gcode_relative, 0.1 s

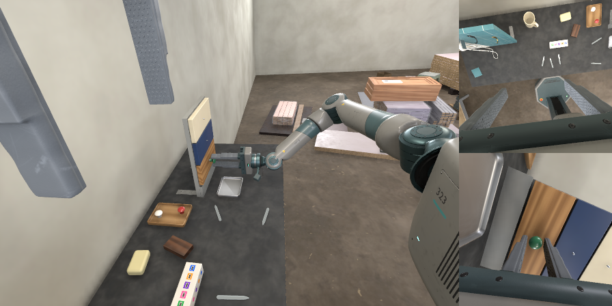R 707 -535 110, 100 0 0, 0 23 97, 37. L 561 200 625, 0 0 -100, 0 -100 0, 128. Base. Camera 448 355 691, 18 -84 -51, -98 -16 -8

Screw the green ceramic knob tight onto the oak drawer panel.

G4 P0
